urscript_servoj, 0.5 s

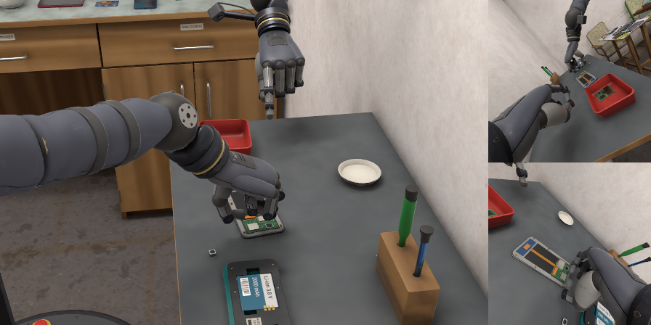R joints 27 43 -69 100 11 -46 52, 465 -145 904, 3 1 -100, 94 35 3, 4, tips 17 33 106, 19 60 108, 7 45 68, -10 40 61, -22 40 55. L joints 53 44 -95 76 -30 33 76, 488 131 939, 6 -34 -94, -17 92 -34, 0, tips 32 -78 94, 29 -110 121, 5 -41 64, -10 -38 59, -22 -37 55. Torso joints 920. Base. Camera 509 -868 1489, -6 83 -56, 100 7 -1
servoj([0.4753, 0.7418, -1.2097, 1.7520, 0.1879, -0.7953, 0.9111]) # right
rq_move(244) # right
set_thumb([0.017, 0.033, 0.106]) # right
set_index([0.019, 0.060, 0.108]) # right
set_middle([0.007, 0.045, 0.068]) # right
set_ring([-0.010, 0.040, 0.061]) # right
set_little([-0.022, 0.040, 0.055]) # right
servoj([0.9298, 0.7753, -1.6532, 1.3324, -0.5229, 0.5741, 1.3201]) # left
rq_move(255) # left
set_thumb([0.032, -0.078, 0.094]) # left
set_index([0.029, -0.110, 0.121]) # left
set_middle([0.005, -0.041, 0.064]) # left
set_ring([-0.010, -0.038, 0.059]) # left
set_little([-0.022, -0.037, 0.055]) # left
set_torso([0.920])
set_base([0.000, 0.000, 0.0000])

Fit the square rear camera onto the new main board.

servoj([0.3399, 0.9029, -1.1720, 1.8575, 0.0744, -0.7053, 1.0108]) # right
rq_move(230) # right
set_thumb([0.017, 0.030, 0.106]) # right
set_index([0.018, 0.065, 0.108]) # right
set_middle([0.007, 0.044, 0.074]) # right
set_ring([-0.010, 0.040, 0.065]) # right
set_little([-0.021, 0.039, 0.059]) # right
servoj([0.9290, 0.7747, -1.6529, 1.3309, -0.5229, 0.5738, 1.3187]) # left
set_ring([-0.010, -0.038, 0.060]) # left
set_torso([0.921])
set_base([0.000, 0.000, -0.0001])
